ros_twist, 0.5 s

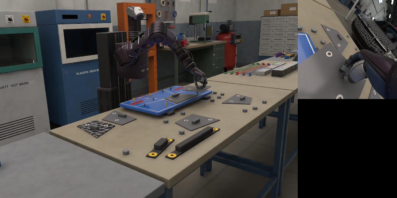R 483 -11 104, 0 -1 -100, 98 18 0, 14, tips 13 26 104, 20 52 105, 6 52 104, -9 35 48, -18 35 43. Base. Camera 914 -1568 468, -43 87 -26, 90 43 -3

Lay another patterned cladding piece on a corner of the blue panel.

twist: {linear: {x: -0.077, y: 0.054, z: 0.000}, angular: {x: 0.01, y: -0.01, z: -0.78}}
gripper: {position: 0.000}
thumb: {thumb_x: 0.000, thumb_y: 0.000, thumb_z: 0.000}
index: {index_x: 0.000, index_y: 0.000, index_z: 0.000}
middle: {middle_x: 0.000, middle_y: 0.000, middle_z: 0.000}
ring: {ring_x: 0.000, ring_y: 0.000, ring_z: 0.000}
little: {little_x: 0.000, little_y: 0.000, little_z: 0.000}
cmd_vel: {linear: {x: 0.000, y: 0.000}, angular: {z: 0.000}}
